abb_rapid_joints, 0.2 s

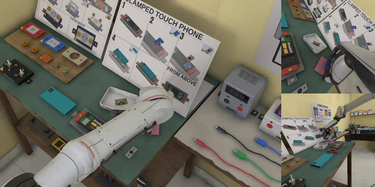R joints -12 12 99 18 50 -67, 632 218 34, 0 0 -100, 67 74 0, 19, tips 24 38 154, 24 94 156, 9 62 92, -14 58 82, -31 58 74. Torso joints 274. Camera 179 -301 1050, 39 48 -78, 78 -63 0
MoveAbsJ [-11.9,11.6,98.9,18.2,49.6,-67.2], vmax, fine, tool0;
g_MoveTo 18.6;
Set_thumb [23.6,38.3,154.3];
Set_index [24.1,94.0,156.1];
Set_middle [9.1,62.4,91.9];
Set_ring [-14.3,58.4,81.8];
Set_little [-30.7,58.4,74.2];
Set_torso [273.8];

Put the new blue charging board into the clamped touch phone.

MoveAbsJ [-14.2,7.2,101.5,13.5,47.8,-56.4], vmax, fine, tool0;
g_MoveTo 3.4;
Set_thumb [23.8,41.7,153.3];
Set_index [24.2,90.9,155.1];
Set_middle [9.1,62.9,91.4];
Set_ring [-14.4,59.5,81.2];
Set_little [-30.2,58.4,73.9];
